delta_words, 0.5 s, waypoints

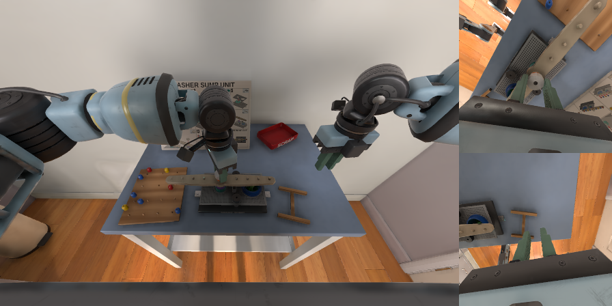R 262 325 269, 0 100 0, 99 0 11, 21. L -27 364 269, -1 100 0, -41 0 91, 31. Base. Head 0 46. Camera 488, 0 72 69, 100 0 0

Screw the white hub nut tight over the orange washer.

R down 1 L right 1 up 2 cw 2 open 10 B500500500 E500500
